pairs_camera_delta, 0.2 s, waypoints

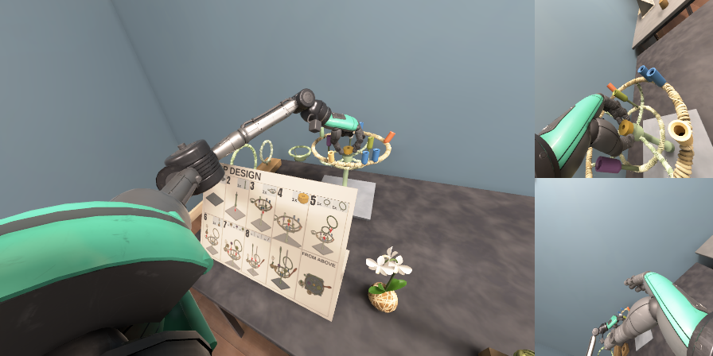R 424 -66 -48, -58 -43 69, 81 -40 43, 96, tips 15 -12 123, 21 106 124, 4 106 125, -13 107 122, -28 104 102. L 259 -94 613, 36 67 65, -93 23 27, 24, tips 16 -27 124, 23 -65 125, 7 -66 125, -10 -42 56, -22 -42 51. Base. Head 48 28. Camera 520, -15 -80 -57

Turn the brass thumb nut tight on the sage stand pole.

R: position x=+0 y=+0 z=+0 rotation rx=-0.1 ry=+0.1 rz=+0.2 | L: position x=+1 y=-1 z=+0 rotation rx=-1.4 ry=-7.1 rz=-5.0 grip=+1 thumb thumb_x=+0 thumb_y=+1 thumb_z=+0 index index_x=+0 index_y=-1 index_z=+0 middle middle_x=+0 middle_y=-2 middle_z=+0 ring ring_x=+0 ring_y=+0 ring_z=+0 little little_x=+0 little_y=+0 little_z=+0 | base forward=+0 left=+0 turn_left=+0.1 | head pan=-0.1 tilt=+0.0
